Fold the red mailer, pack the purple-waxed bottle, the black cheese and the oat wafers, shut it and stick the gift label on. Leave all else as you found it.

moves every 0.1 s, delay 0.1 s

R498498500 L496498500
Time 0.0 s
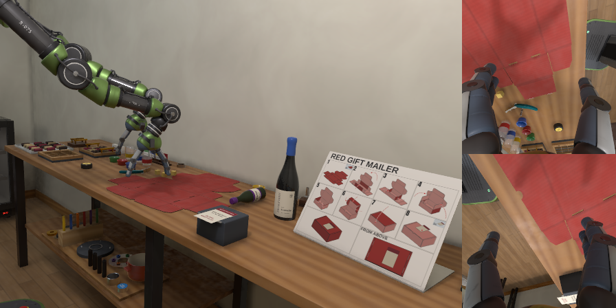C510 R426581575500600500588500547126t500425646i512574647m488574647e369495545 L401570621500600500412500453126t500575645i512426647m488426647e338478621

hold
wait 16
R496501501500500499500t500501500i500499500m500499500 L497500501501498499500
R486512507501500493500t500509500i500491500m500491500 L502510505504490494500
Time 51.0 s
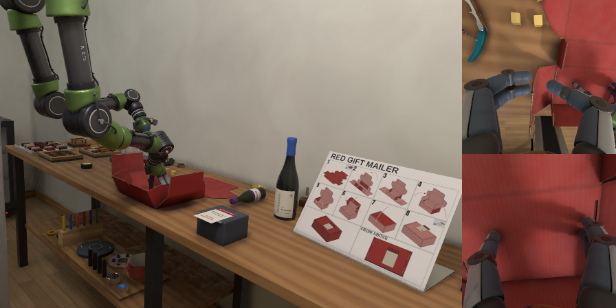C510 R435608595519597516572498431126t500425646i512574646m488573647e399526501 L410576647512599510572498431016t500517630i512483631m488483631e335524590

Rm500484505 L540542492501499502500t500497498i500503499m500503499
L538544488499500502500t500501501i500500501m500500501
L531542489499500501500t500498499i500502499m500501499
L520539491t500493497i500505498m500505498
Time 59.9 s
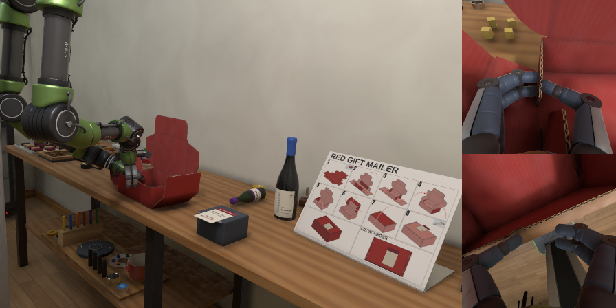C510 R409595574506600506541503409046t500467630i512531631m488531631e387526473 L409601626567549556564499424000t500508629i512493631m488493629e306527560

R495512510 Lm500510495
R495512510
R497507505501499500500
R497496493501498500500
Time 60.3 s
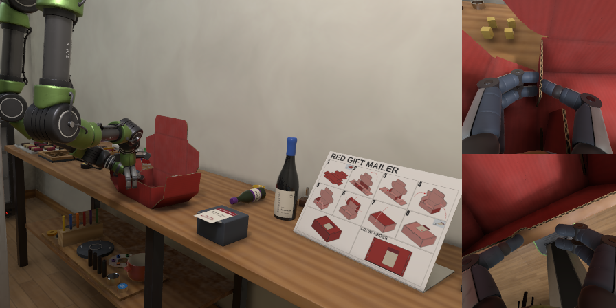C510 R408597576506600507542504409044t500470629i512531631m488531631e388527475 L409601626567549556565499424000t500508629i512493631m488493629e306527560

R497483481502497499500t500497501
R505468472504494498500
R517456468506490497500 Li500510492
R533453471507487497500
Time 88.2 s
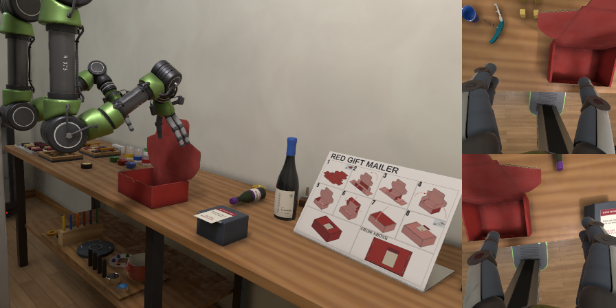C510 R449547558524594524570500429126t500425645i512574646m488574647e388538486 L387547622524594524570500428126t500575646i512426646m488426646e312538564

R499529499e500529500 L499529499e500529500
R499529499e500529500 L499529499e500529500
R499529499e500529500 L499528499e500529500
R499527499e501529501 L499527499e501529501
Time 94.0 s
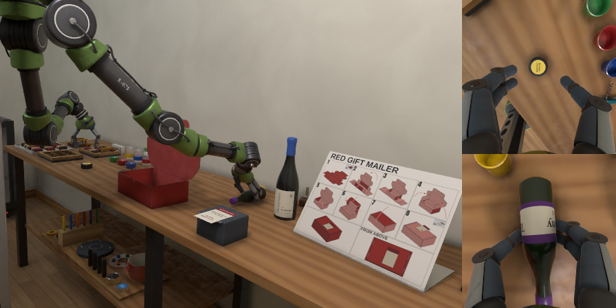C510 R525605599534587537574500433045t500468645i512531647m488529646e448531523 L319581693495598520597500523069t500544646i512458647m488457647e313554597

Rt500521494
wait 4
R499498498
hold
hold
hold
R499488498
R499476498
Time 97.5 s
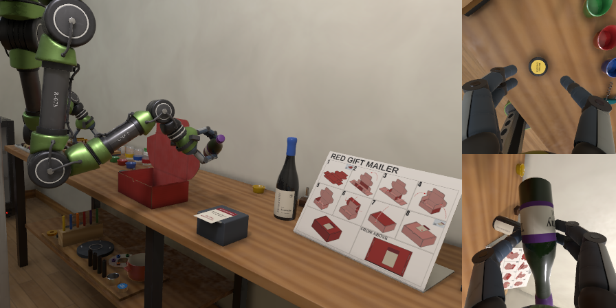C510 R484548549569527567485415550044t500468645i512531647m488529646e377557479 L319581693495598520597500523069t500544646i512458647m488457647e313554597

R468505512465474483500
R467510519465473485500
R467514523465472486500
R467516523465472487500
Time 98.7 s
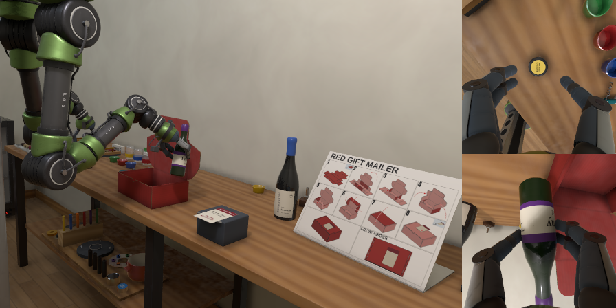C510 R454562569535577553410513541044t500468645i512531647m488529646e386558476 L319581693495598520597500523069t500544646i512458647m488457647e313554597

R471518523465475483500
R471519523465475482500
R472519523464476482500
R471518523464477481500
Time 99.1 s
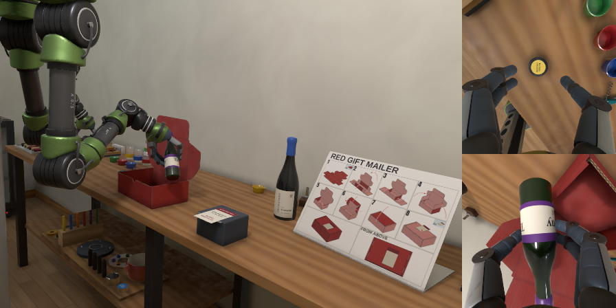C510 R445569576540586531409540506044t500468645i512531647m488529646e390558481 L319581693495598520597500523069t500544646i512458647m488457647e313554597

R470516523464478480500
R469513523465479479500
R466508524466479478500
R466503523468481478500
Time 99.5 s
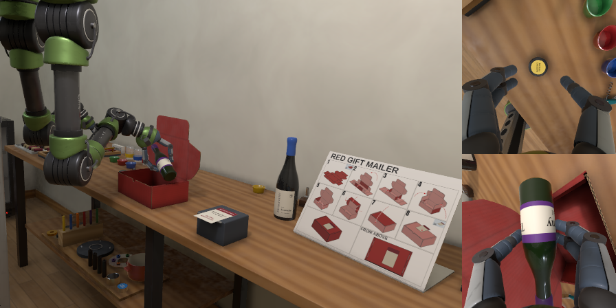C510 R436574583554583508423554466044t500468645i512531647m488529646e391559489 L319581693495598520597500523069t500544646i512458647m488457647e313554597

R473500517476486483500
hold
hold
hold
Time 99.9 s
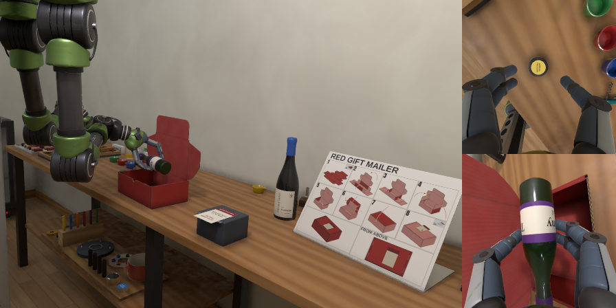C510 R428574588568573497439555442044t500468645i512531647m488529646e391558495 L319581694495598520597500523069t500544646i512458647m488457647e313554597

hold
hold
hold
hold
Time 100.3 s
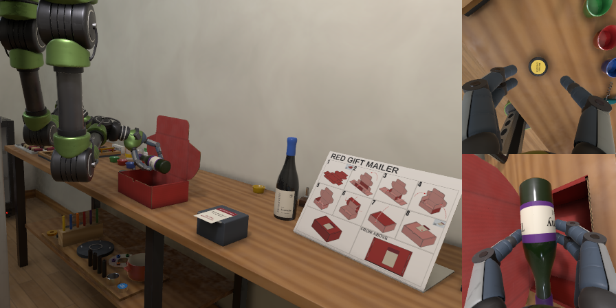C510 R428574588568573497440555442044t500468645i512531647m488529646e391558495 L319581693495598520597500523069t500544646i512458647m488457647e313554597

R500499498
hold
hold
R509511508
R518522517
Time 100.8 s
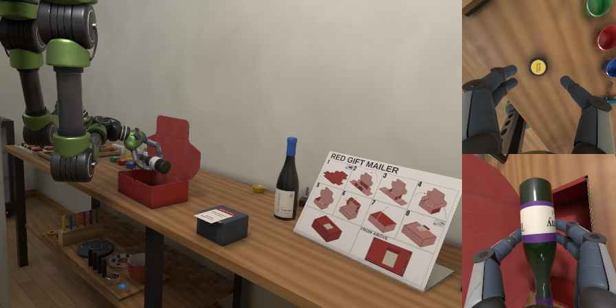C510 R428575588568573498440555442044t500468645i512531647m488529646e391558494 L319581693495598520597500523069t500544646i512458647m488457647e313554597

R523534522
R521540520
R514543513
R508545507500499500500
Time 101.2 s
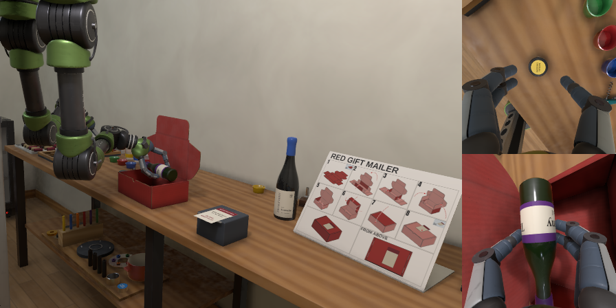C510 R435587595568573497439554442045t500468645i512531647m488529646e391558500 L319581694495598520597500523069t500544646i512458647m488457647e313554597

R503543502
R500541500
R500533499
R500525499t500516496i500486496m500486496
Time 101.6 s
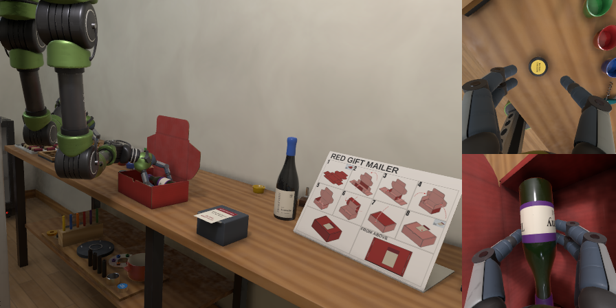C510 R436600596569573497440554441044t500468645i512531647m488529646e391558501 L319581693495598520597500523069t500544646i512458647m488457647e313554597

R500514499t500505499i500495499m500495499
Rt500499500i500501500m500501500
Rt500498500i500502500m500503501
R500503499t500498500i500504500m500505501
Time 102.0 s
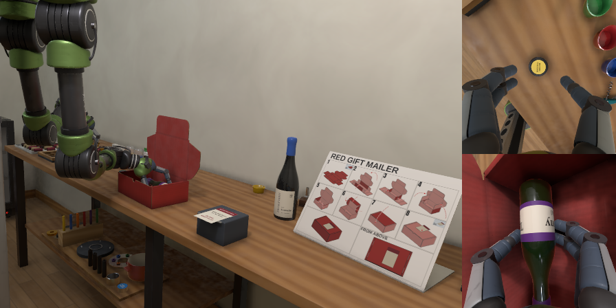C510 R436603596568573497440554441047t500465645i512531647m488528645e391557502 L319581693496598520597500523069t500544646i512458647m488457647e313554597

Rt500498500i500505500m500507501
Rt500496500i500506500m500512501
Rt500496500i500504500m500514501
Rt500497500m500516502
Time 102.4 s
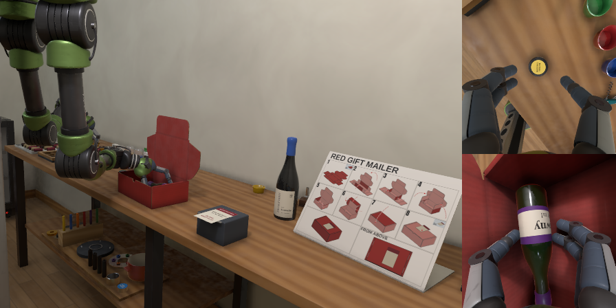C510 R436603596568573497440554441055t500461645i512537647m488528645e391558502 L319581693495598520597500523069t500544646i512458647m488457647e313554597

Rt500499500m500518502
Rt500501500m500520502
Rt500502500m500521502
R499502498m500523501
R499494498m500524501
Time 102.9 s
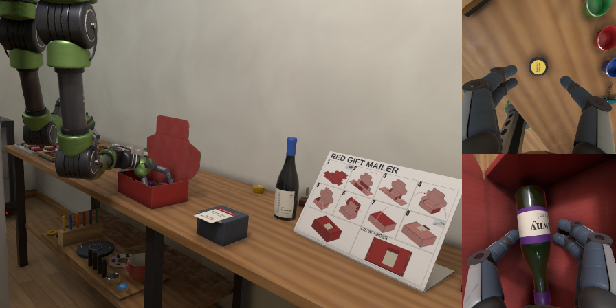C510 R436603596568573498440554441057t500459645i512538647m488530645e391558502 L319581693495598520597500523069t500544646i512458647m488457647e313554597

R499483498m500526501
R499468498m500525500
R500456497
R500446498m500498500
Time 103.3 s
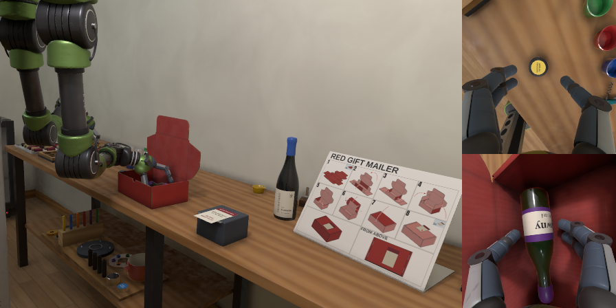C510 R436597596568573498440554441068t500461645i512538647m488553647e391558501 L319581694495598520597500523069t500544646i512458647m488457647e313554597

R500446497502501501500m500486501
R500460495511505508500m500484501
R499478492521509516500m500489500
R498490491530512522500
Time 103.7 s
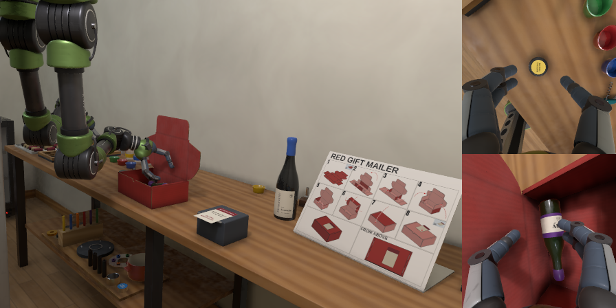C510 R436583596565576500436555446062t500461645i512538647m488542647e391558499 L319581693495598520597500523069t500544646i512458647m488457647e313554597

R496493491534514525500
R495490491535516526500
R493486493536516526500
R493482493536517526500
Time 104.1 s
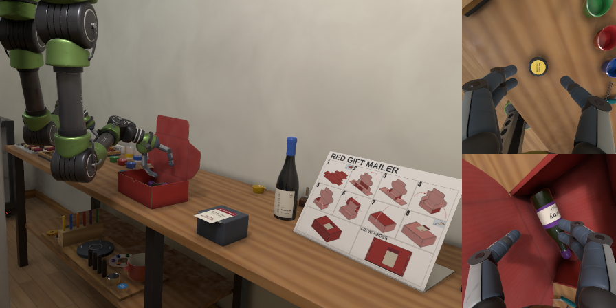C510 R434580594544587521416549476061t500461645i512538647m488539647e392558492 L319581693495598520597500523069t500544646i512458647m488457647e313554597

R493477494536517525500
R494473494535518526500
R495471494534518526500
R497469494534519526500
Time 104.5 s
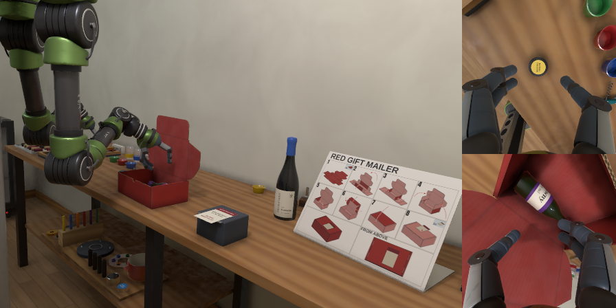C510 R432575593528585545405530504061t500461645i512538647m488539647e391559486 L319581693496598520597500523069t500544646i512458647m488457647e313554597

R499469494533520527500
R502470495532522527500
R505472495531523528500
R509474495530524528500
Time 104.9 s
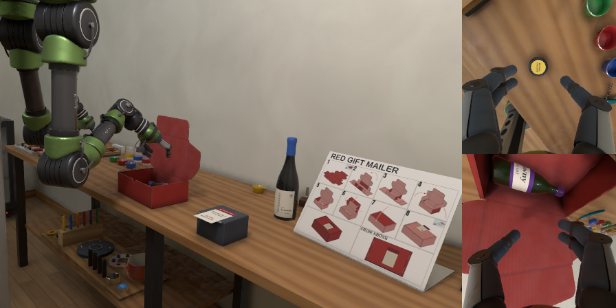C510 R431565592517571568405495529061t500461645i512538647m488539647e390558481 L319581693495598520597500523069t500544646i512458647m488457647e313554597

R512476495528524528500
R515478494527525529500
R517480493526526529500
R520483492525527529500
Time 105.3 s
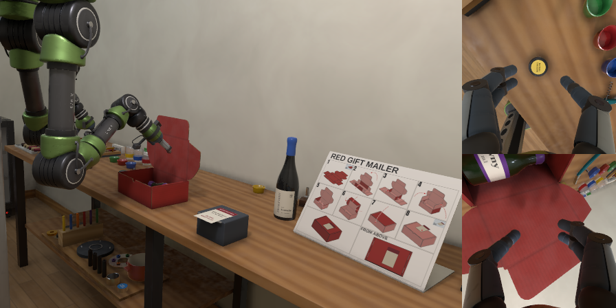C510 R434557591518552583422456545061t500461645i512538647m488539647e389558479 L319581693495598520597500523069t500544646i512458647m488457647e313554597

R522485490524528529500
R524489488523529530500
R526491486522529530500
R527494485521530531500
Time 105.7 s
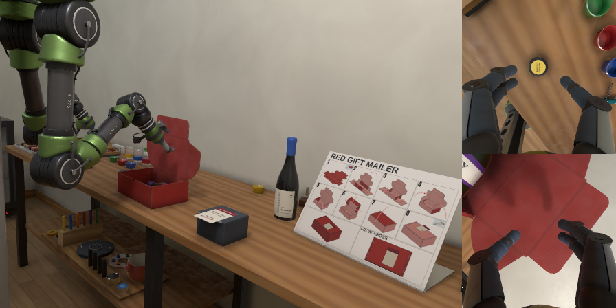C510 R441552589530537588456423547061t500461645i512538647m488539647e387558478 L319581693495598520597500523069t500544646i512458647m488457647e313554597

R527496483520530531500
R527499481519530531500
R526501479518531531500
R524504477516531531500
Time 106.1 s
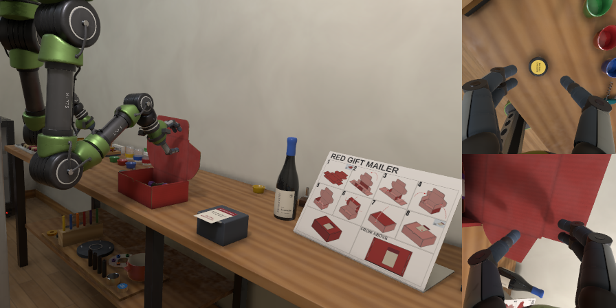C510 R450550585546531583499406535061t500461645i512538647m488539647e386558479 L319581693495598520597500523069t500544646i512458647m488457647e313554597

R523506475515531532500
R520508474515531532500
R518510473514531533500
R515511472513531533500
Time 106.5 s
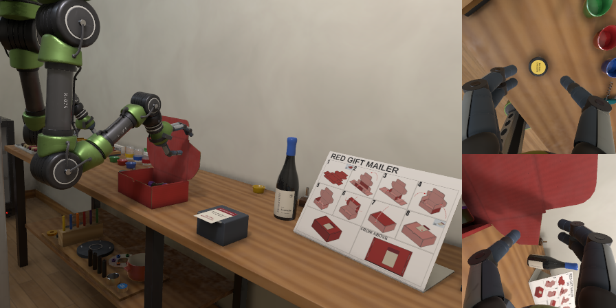C510 R458552578561536571540409513061t500461645i512538647m488539647e386558481 L319581693495598520597500523069t500544646i512458647m488457647e313554597

R512512471512531534500
R508513471511531534500
R504514471510530535500
R500514471509530536500
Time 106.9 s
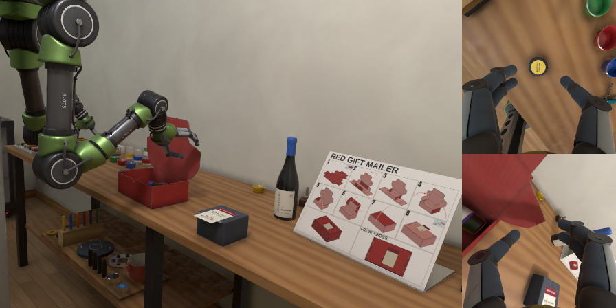C510 R462556569566552555569430483061t500461645i512538647m488539647e385558482 L319581693495598520597500523069t500544646i512458647m488457647e313554597

R497513470508529536500
R493512471507529537500
R489510471507528537500
R484508473506527538500
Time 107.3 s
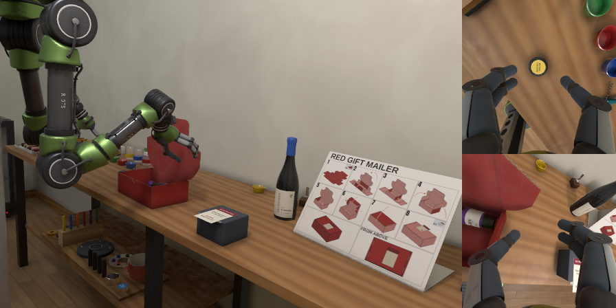C510 R462561560557572540580462454061t500461645i512538647m488539647e386558484 L319581693495598520597500523069t500544646i512458647m488457647e313554597

R482505474505525537500
R485502481503518528500
hold
hold
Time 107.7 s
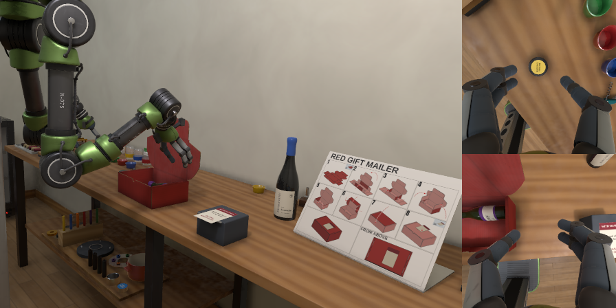C510 R457563552535588532573496431061t500461645i512538647m488539647e386558485 L319581693495598520597500523069t500544646i512458647m488457647e313554597

hold
hold
hold
R500500499 L499516498
L499532498
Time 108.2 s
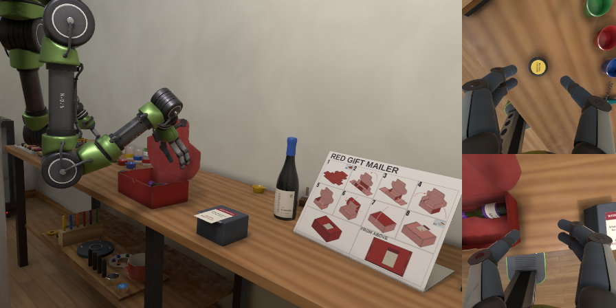C510 R456563551531590531570500429061t500461645i512538647m488539647e386558486 L319581693495598520597500523069t500544646i512458647m488457647e313554597

L499546498
L499549499
L499546500
L499542500t500496500i500504500m500504500
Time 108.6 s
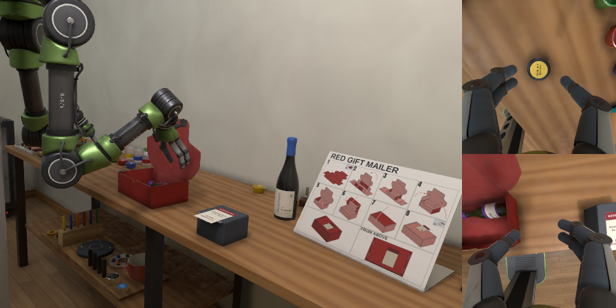C510 R456563551531590531570500429061t500461645i512538647m488539647e386558486 L319595693495598520597500523069t500544646i512458647m488457647e314555594

L500534500t500495500i500505500m500505500
L500527500i500505500m500505500
L500516500i500502500m500502500
Lt500495499i500504499m500504499
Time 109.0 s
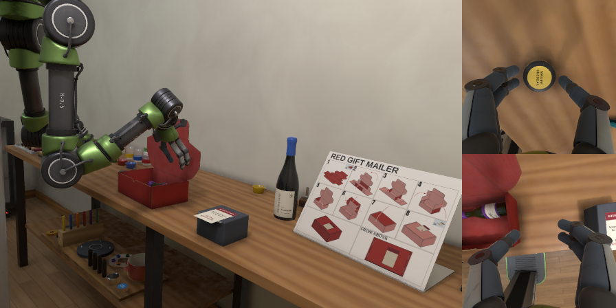C510 R456563551531590531570500429061t500461645i512538647m488539647e386558486 L319605694496598520597500523061t500540646i512462647m488461647e314555593

Lt500498500i500502500m500502500
Lt500496500i500504500m500504500
Lt500495500i500505500m500505500
Li500505500m500505500
Lt500495500i500505500m500505500
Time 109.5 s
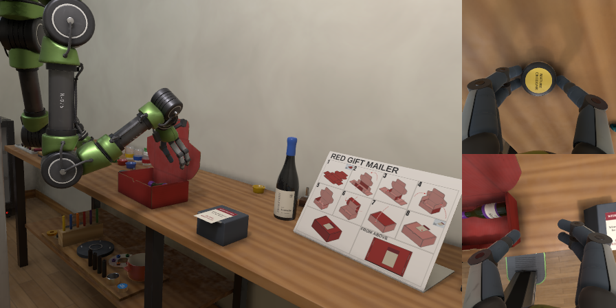C510 R456563551531590531570500429061t500461645i512538647m488539647e386558486 L319607694495598520597500523051t500535646i512467647m488467647e314555593

Lt500495500i500505500m500505500
Lt500499500i500505500m500505500
Li500505500m500505500
Li500506500m500506500
Lt500499500
L500500499i500506499m500506499
Lt500499499i500506499m500507499
Li500506499
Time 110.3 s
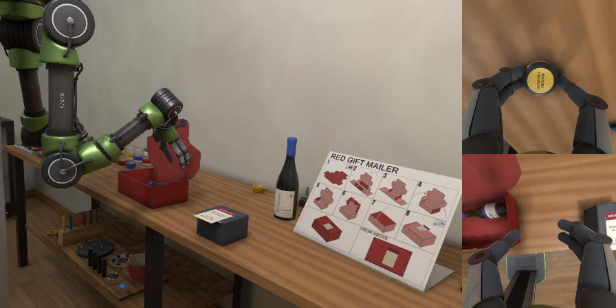C510 R456563551531590531570500429061t500461645i512538647m488539647e386558486 L319607694495598520597500523051t500538646i512470647m488469647e314555593

Lt500499500
Lt500499500i500506500m500506500
Lt500499500
Lt500499500i500506500m500506500
Lt500499500i500507499m500507499
Lt500499500i500507499m500507499
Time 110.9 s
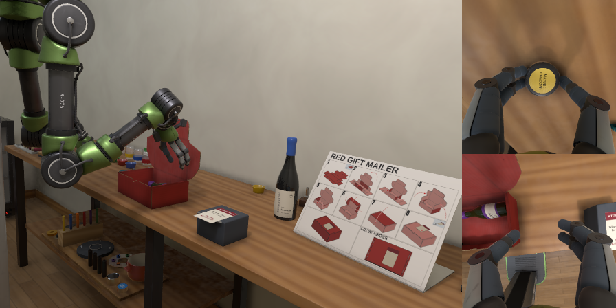C510 R456563551531590531570500429061t500461645i512538647m488539647e386558486 L319607694495598520597500523051t500541646i512473647m488473648e314555593

Lt500500499i500507499m500507499
Li500507499m500507499
Lt500499500i500507499m500507499
Lt500499500i500507499m500507499
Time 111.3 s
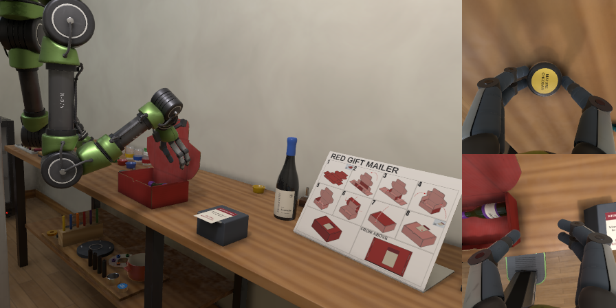C510 R456563551531590531570500429061t500461645i512538647m488539647e386558486 L319607694495598520597500523050t500544645i512477647m488476647e314555593

Lm500507499
Lt500499500i500507499m500507499
Lm500507499
Lt500499500i500507499m500507499
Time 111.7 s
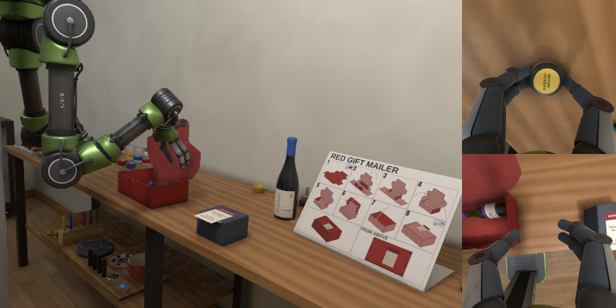C510 R456563551531590531570500429061t500461645i512538647m488539647e386558486 L319607694496598520597500523050t500547645i512480647m488479647e314555593

Li500507499m500507499
Lt500499500i500507499m500507499
Li500507499m500508499
Lt500498501i500507499
Lt500498501i500507499m500505499
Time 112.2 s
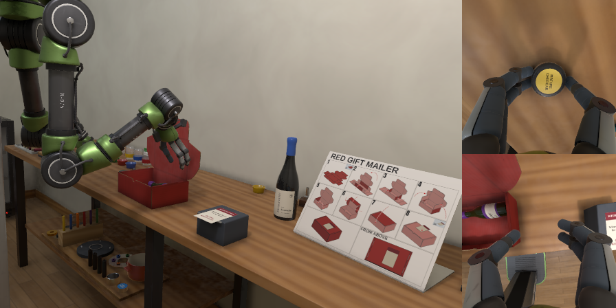C510 R456563551531590531570500429061t500461645i512538647m488539647e386558486 L319607694496598520597500523050t500550645i512483648m488483648e314555593

Lt500498501i500508499m500503499
Lt500499500i500505499
Lt500495500i500505498m500506498
Lt500493500i500506497
Lm500506498
hold
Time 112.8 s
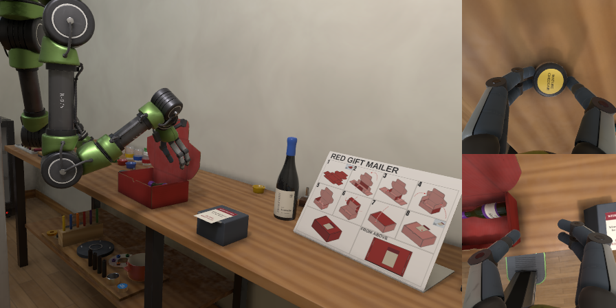C510 R456563551531590531570500429061t500461645i512538647m488539647e386558486 L319607694496598520597500523049t500551645i512486647m488485648e314555593

Lm500506498
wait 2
L500491499500499501500
L500480499
L500464498
